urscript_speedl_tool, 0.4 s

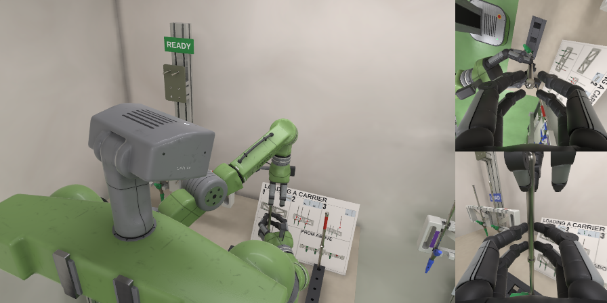R 164 733 894, -15 -1 99, 99 -1 15, 5, tips 18 -10 146, 18 11 146, -18 10 146, -18 -10 146. L 181 647 897, 0 100 0, 15 0 99, 20, tips 19 18 147, 18 -18 147, -18 -17 146, -18 17 147. Base. Camera 1056, 1 46 89, 100 -2 0

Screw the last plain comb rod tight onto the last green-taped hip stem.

speedl(in_tool([0.000, 0.000, 0.000, 0.00, 0.00, 0.00]), a=5) # right
rq_move(255) # right
set_thumb([0.000, 0.000, 0.000]) # right
set_index([0.000, 0.000, 0.000]) # right
set_middle([0.000, 0.000, 0.000]) # right
set_ring([0.000, 0.000, 0.000]) # right
speedl(in_tool([0.014, 0.032, -0.001, 0.00, -0.02, -2.12]), a=5) # left
rq_move(216) # left
set_thumb([0.000, 0.000, 0.000]) # left
set_index([0.000, 0.000, 0.000]) # left
set_middle([0.000, 0.000, 0.000]) # left
set_ring([0.000, 0.000, 0.000]) # left
set_base([0.000, 0.000, 0.000])
